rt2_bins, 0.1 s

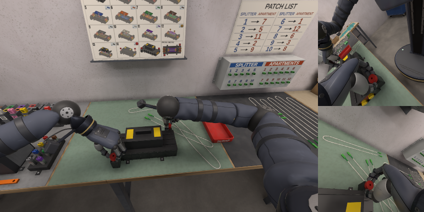R 510 -217 70, 1 0 -100, 79 -61 0, 24, tips 14 26 124, 24 64 125, 6 66 125, -10 40 66, -21 39 59. L 438 41 70, 0 0 -100, 45 89 0, 24, tips 15 -28 125, 24 -66 126, 7 -69 125, -10 -40 66, -22 -39 60. Base. Head -20 39. Camera 132 -29 521, 73 -27 -63, -35 -94 0

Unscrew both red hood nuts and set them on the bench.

0 128 128 128 128 129 155 234 128 132 127 127 128 127 128 127 127 128 128 128 128 128 128 128 128 128 128 128 154 216 129 123 126 128 130 127 128 131 127 128 128 127 129 127 126 128 128 128 128 128
